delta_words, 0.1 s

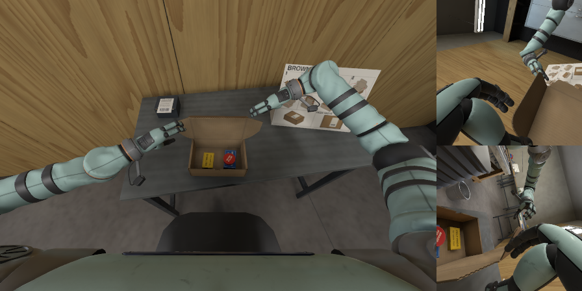R 148 377 395, -46 85 26, -81 -28 -51, 49, tips 13 8 105, 18 70 105, 3 70 105. L -131 366 284, 48 60 64, -64 74 -21, 49, tips 12 -9 104, 18 -70 105, 4 -70 105. Base. Head 0 53. Camera 1424, 0 83 55, 100 0 0

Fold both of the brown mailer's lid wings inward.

R near 1 tipaway 0 open 1t500499500i500500500m500501500 L left 18 near 3 tipnear 4 cw 7 tipleft 6 open 1m499500500 B500500500 E500500
